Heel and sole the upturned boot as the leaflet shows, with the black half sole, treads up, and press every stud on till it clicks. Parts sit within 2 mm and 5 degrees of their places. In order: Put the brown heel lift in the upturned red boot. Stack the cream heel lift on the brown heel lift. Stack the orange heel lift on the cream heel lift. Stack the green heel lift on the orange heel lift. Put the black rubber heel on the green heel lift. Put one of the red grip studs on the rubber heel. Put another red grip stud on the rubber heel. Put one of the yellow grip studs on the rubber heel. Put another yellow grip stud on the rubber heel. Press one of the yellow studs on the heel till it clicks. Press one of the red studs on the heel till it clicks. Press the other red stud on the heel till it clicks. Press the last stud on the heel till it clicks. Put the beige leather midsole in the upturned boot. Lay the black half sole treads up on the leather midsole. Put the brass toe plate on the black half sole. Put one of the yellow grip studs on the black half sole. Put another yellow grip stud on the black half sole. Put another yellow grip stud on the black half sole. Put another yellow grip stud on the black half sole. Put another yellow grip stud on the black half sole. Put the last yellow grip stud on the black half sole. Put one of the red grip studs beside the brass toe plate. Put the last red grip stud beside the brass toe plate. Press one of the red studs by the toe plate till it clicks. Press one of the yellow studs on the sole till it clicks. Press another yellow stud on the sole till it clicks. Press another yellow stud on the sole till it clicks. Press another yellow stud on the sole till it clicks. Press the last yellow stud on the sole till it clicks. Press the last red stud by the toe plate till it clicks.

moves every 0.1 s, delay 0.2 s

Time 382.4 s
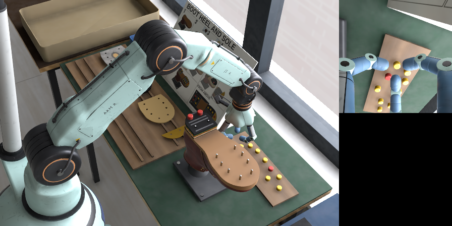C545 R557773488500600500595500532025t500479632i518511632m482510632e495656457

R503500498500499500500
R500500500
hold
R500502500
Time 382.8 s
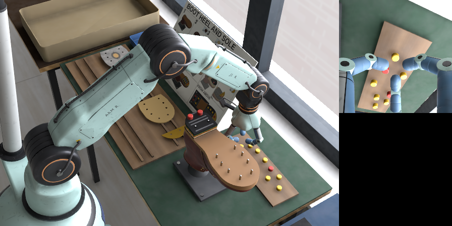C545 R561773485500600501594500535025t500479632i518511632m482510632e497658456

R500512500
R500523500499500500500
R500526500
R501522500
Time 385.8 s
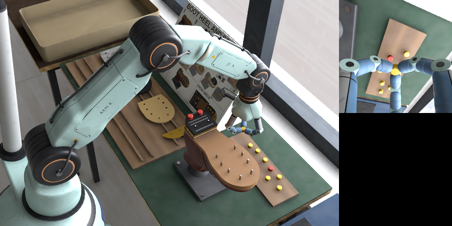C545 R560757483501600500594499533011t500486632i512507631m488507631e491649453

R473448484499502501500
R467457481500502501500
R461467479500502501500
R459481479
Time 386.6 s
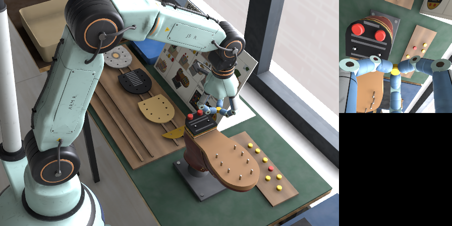C545 R534724469501600500596499528011t500486632i512507631m488507631e460625438

R498503499500500500500
hold
hold
R500501500
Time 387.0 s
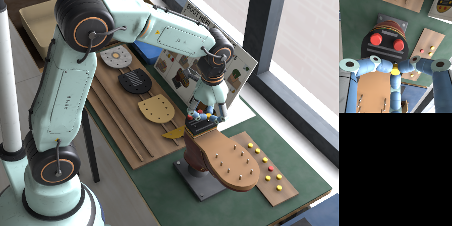C545 R529727466500600500596500527011t500486632i512507631m488507631e457623437

R500503501500500501500
R500505501
R500506500
R500506500
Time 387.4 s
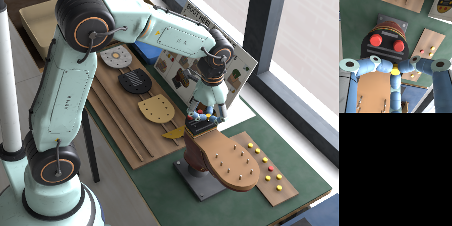C545 R529728467500600500596500527011t500486632i512507631m488507631e458624437

R500505500
R500504500
hold
hold
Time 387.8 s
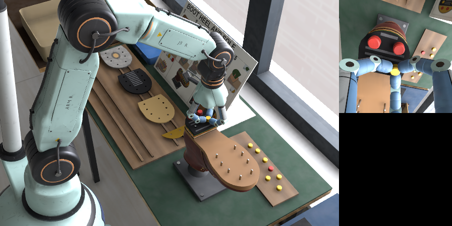C545 R529730467500600500596500527011t500486632i512506631m488506631e459624438

hold
Rt500503498i497498498m503498498
Rt500499500i499500500m501500500
Rt500498500i502501500m498501500
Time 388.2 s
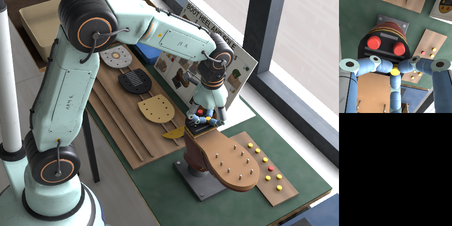C545 R529730466500600500596500527011t500486632i511506631m488507632e459624438

Rt500496500i504502500m497502500
R500500500t500496500m496502500
Ri503502500m497502500
Rt500498500
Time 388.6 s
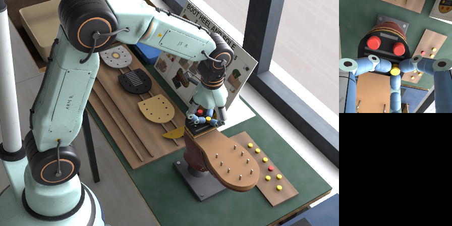C545 R529730467500600500596500527017t500483632i514508632m486508632e459624438

Ri502501500m498501500
R500495500t500498501i502501501
R501486500i502501501m499501501
R507480499
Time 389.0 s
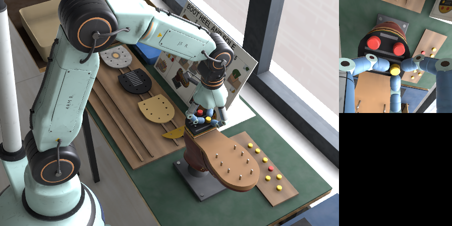C545 R529730467500600500596500527023t500480632i516509632m483509632e459624438

R516478498500501500500
R527485497500503500500
R538495496500505500500
R546509495500507500500
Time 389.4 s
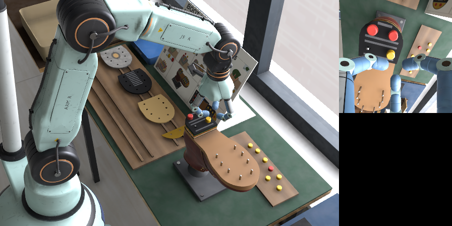C545 R534721466500600500597500526025t500479633i518510632m482510633e458624437

R549524495500508500500
R544538495500508500500
R537549496500508499500
R529556497500509499500
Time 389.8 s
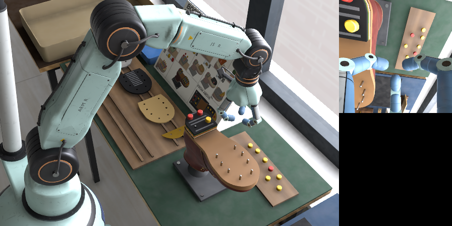C545 R551726464499600500598501517025t500479633i518510632m482510633e473631440

R522560498500509499500
R515561498500509499500
R509559499500508498500
R505550499500506498500
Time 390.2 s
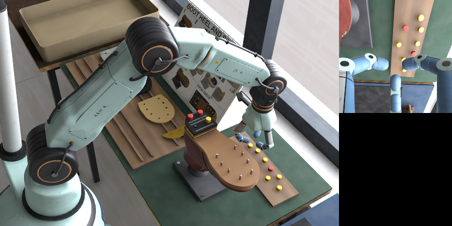C545 R565752462499600500600501503025t500479633i518510632m482510633e490645443

R502538500500503499500
R500523500
R499510500
hold
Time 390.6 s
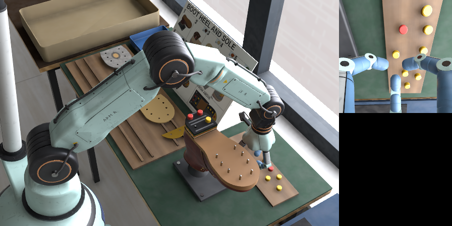C545 R567771462499600500600501495025t500479633i518510632m482510633e499655446

hold
R501499500500501500500
hold
R500500500
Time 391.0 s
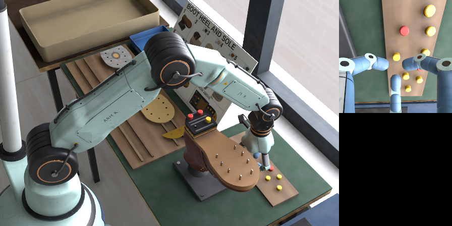C545 R567773462500600500600500495025t500479633i518510632m482510633e500656446

R500507500
R501519500
R502526500
R501526500
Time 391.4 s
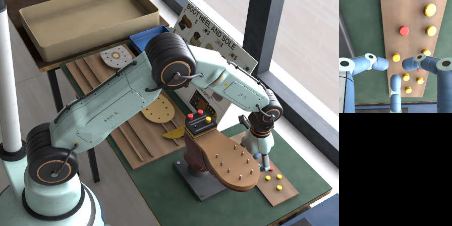C545 R567775462500600500600500495025t500479633i518510632m482510633e500657446

R500518500
R499508500
R499503500m499500500
hold
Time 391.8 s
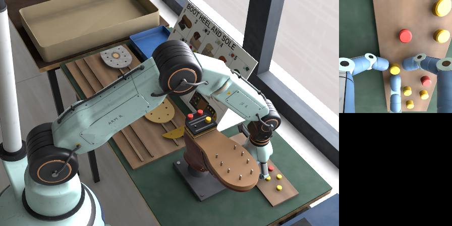C545 R567783462500600500600500495025t500479632i518510632m483510632e504663447

Rt500505500i496498500m504498500
hold
hold
Rt500503501i496498501m504498501
Rt500503501m503498501
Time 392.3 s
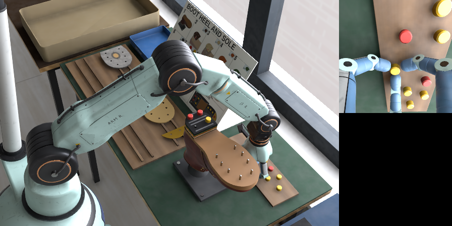C545 R567783462500600500600500495019t500483632i516509632m485509632e504663447

Rt500503501i496498501m503498501
R500503500500500500500t500500499i499499499m501499499
Rt500502498i496497497m504497497
Rt500504496i493496494m508496494
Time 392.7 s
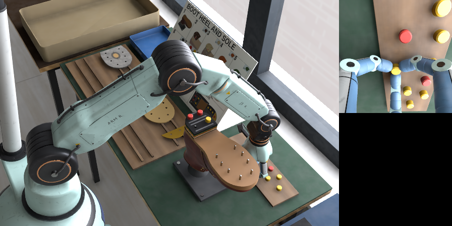C545 R567783462500600500600500495013t500486633i513507633m487507633e504663447

Rt500505497i492496495
hold
Rm507496496
hold
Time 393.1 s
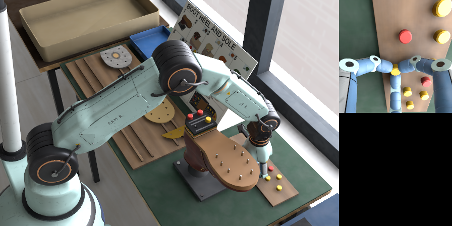C545 R567784462500600500600500495011t500486631i512506631m488507631e504663447

hold
R500492500
R500481500
R502465501
R502453502
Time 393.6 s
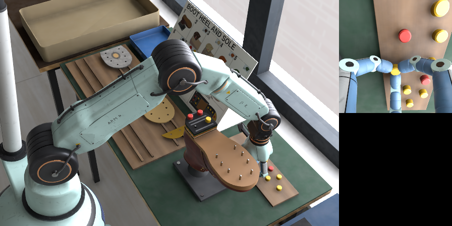C545 R568781462500600500600500495011t500486631i512506631m488507631e504662447

R500445503
R497441503500501500500
R491439502
R484442501
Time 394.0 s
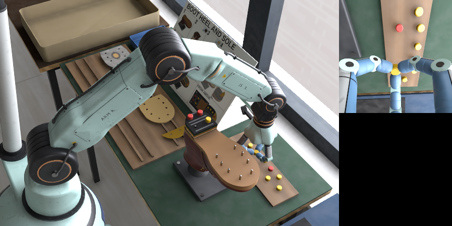C545 R568760463500600500600500494011t500486631i512506631m488507631e497653445

R476445501500501501500
R468449500
R460455499
R452463498500501501500
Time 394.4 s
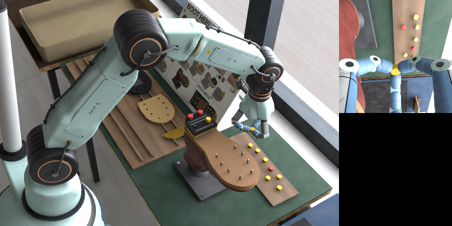C545 R560736464501600500600499493011t500486631i512506631m488507631e484639442

R445474497
R443485495
R445498495
R452508496500501501500
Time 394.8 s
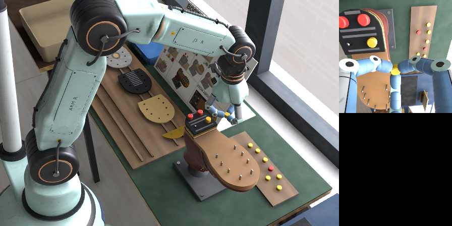C545 R538721463501600500600499492011t500486631i512506631m488507631e464626438

R467515498
R482516499
R493510499
R498504500
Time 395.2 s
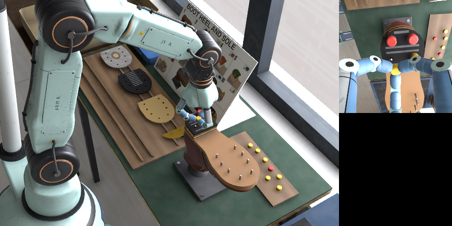C545 R521725461501600500600499491011t500486631i512506631m488507631e449621433

R499501500
hold
hold
R500501500
R499503500
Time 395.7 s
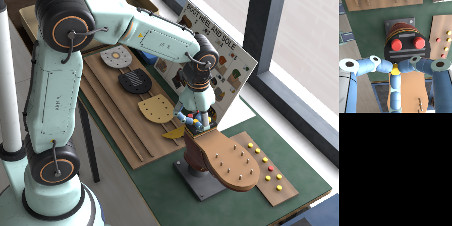C545 R519727461500600500600500491011t500486631i512506631m488507631e449621433

R499505500
R500506500
R500506500
R500505500
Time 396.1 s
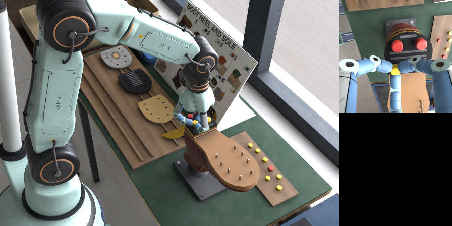C545 R519728461500600500600500491011t500486631i512506631m488507631e449621433

R500503500
R500502500
hold
hold
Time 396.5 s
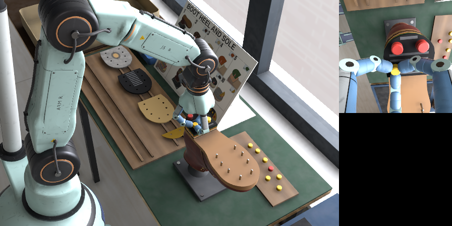C545 R519730461500600500600500491011t500486631i512506631m488507631e450621434

Rt500503498i495497497m505496496
Rt500501499i498499499m502499499
Rt500499500i501500500m499501500
Rt500497500i503502500m497502500
Rt500495500i504502500m496502500
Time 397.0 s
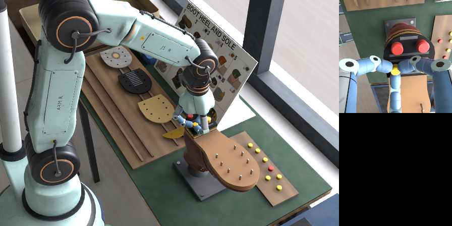C545 R519730461500600500600500491012t500486631i512507631m488506631e450621434

Rt500496500
Ri503502500m498502500
Rt500499501m498501501
R500499500t500499501i502501501
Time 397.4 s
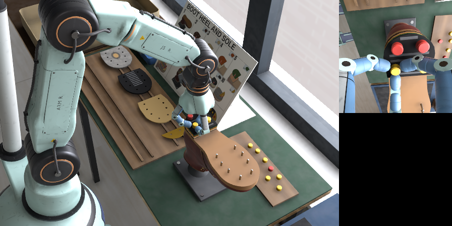C545 R519730461500600500600500491020t500481631i515508632m485509632e450621434

R500495500i501501501m499501501
R500492500t500501500
R500491500t500503499i497499499m503499499
R500492500t500501500i499500500m501500500
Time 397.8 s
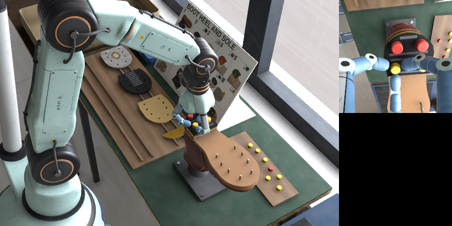C545 R519729461500600500600500491024t500480632i517510632m483510632e450621433

R500495500t500502499i496498498m504498498
Rt500499500i501500500m499500500
Rt500502499i497498498m503498498
Rt500503501i497498501m503498501
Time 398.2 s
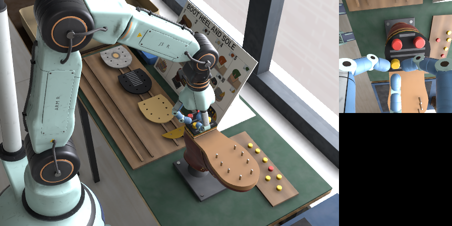C545 R519726461500600500600500491019t500482632i515509632m485509632e448620433

Rt500504501i497498501m503498501
Rt500504501i497498501m503498501
Rt500504501i496498501m504498501
Rt500504500i496498500m504498500
Rt500505500i496498500m504498500
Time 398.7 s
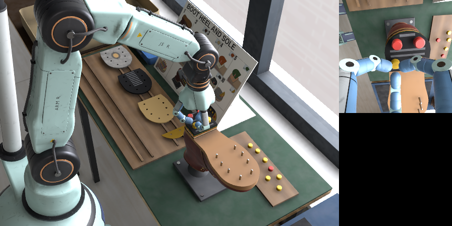C545 R519726461500600500600500491012t500486632i512507632m488507632e448620433

Rt500505500i496497500m505497500
Rt500505500i496497500
Rt500505500i496497500m504497500
R500503500t500502498i497499498m503498498
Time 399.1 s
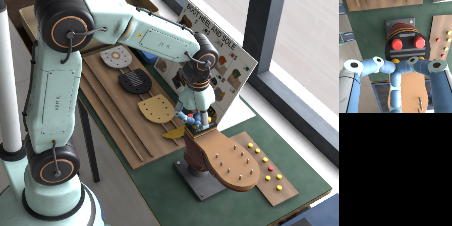C545 R519726461500600500600500491002t500491633i508505633m492505633e448620433

R500507500t500503498i496498497m504497497
R500511500t500504497i495497496m505497496
R500513500t500505497i494497496m506496496
R500513500t500507496i491495494m509494494
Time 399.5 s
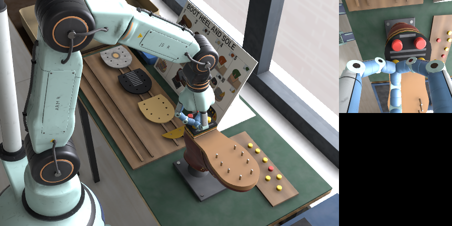C545 R519727461500600500600500491000t500492633i507504633m493504633e449621433

R500512500499500501500t500509496i489494493m511493493
hold
R500511500
R500504501
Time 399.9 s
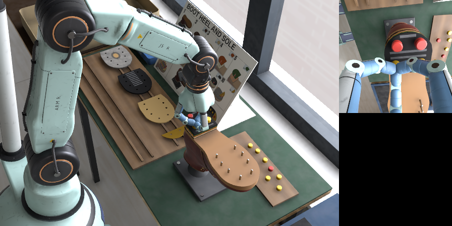C545 R519728461501600500600499491000t500493632i507504632m493505632e449621433

R500496502
R496493511t500508495
R492493519
R492500520
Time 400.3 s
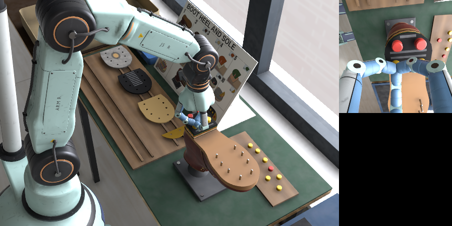C545 R519727461500600500600500491000t500494633i507504633m494505633e449621433

R494508515
R497513508
R499513503
R499513502
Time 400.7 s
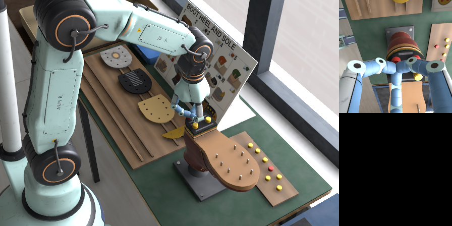C545 R516727469500600499600500491000t500494633i507504633m494505633e449621434

hold
R500511501
hold
R500510501
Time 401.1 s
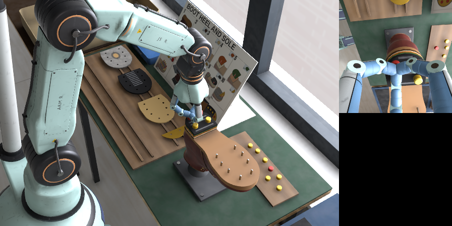C545 R516728469501600500600499491000t500495631i506504631m495505631e449621434

R500503501
R501495502
R509492506
R516492510i490494493
R517501510
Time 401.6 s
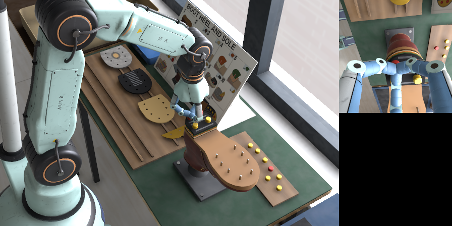C545 R516727470500600500600500491000t500494632i506504632m495504632e449621434

R514509507
R507513504
R502513501
R500512501
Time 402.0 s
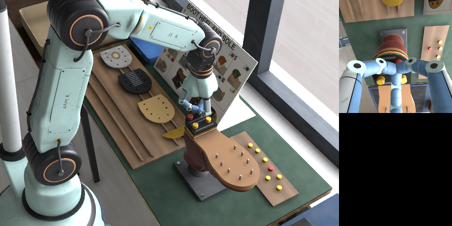C545 R523727473500600499600500491000t500494632i506504633m495504633e455623438

hold
hold
R501503500
R502495499
